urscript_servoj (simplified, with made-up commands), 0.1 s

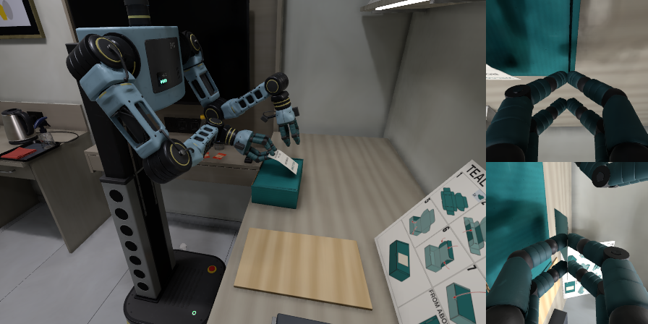R joints 33 10 -90 100 141 92 -89, 446 38 996, 95 -4 -31, 31 -1 95, 0, tips 19 -5 130, 19 6 130, -19 6 130, -19 -5 130. L joints 19 4 -18 106 5 -105 -73, 510 151 997, 31 -2 -95, 4 100 0, 0, tips 19 6 131, 19 -6 131, -19 -7 131, -19 6 131. Torso joints 833. Base. Camera 546 -779 1389, -21 86 -46, 97 23 -2
right: servoj([0.5785, 0.1789, -1.5778, 1.7445, 2.4617, 1.6120, -1.5495])
right: rq_move(255)
right: set_thumb([0.019, -0.005, 0.130])
right: set_index([0.019, 0.006, 0.130])
right: set_middle([-0.019, 0.006, 0.130])
right: set_ring([-0.019, -0.005, 0.130])
left: servoj([0.3267, 0.0746, -0.3058, 1.8452, 0.0911, -1.8249, -1.2811])
left: rq_move(255)
left: set_thumb([0.019, 0.006, 0.131])
left: set_index([0.019, -0.006, 0.131])
left: set_middle([-0.019, -0.007, 0.131])
left: set_ring([-0.019, 0.006, 0.131])
set_torso([0.833])
set_base([0.000, 0.000, 0.0000])

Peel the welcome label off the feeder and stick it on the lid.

right: servoj([0.5778, 0.1808, -1.5785, 1.7465, 2.4608, 1.6125, -1.5491])
right: set_thumb([0.018, 0.007, 0.125])
right: set_index([0.019, -0.017, 0.116])
right: set_middle([-0.019, -0.016, 0.116])
right: set_ring([-0.019, 0.013, 0.120])
left: set_thumb([0.019, 0.004, 0.130])
left: set_index([0.019, -0.003, 0.129])
left: set_middle([-0.019, -0.004, 0.129])
left: set_ring([-0.019, 0.002, 0.129])
set_base([0.000, 0.000, -0.0002])
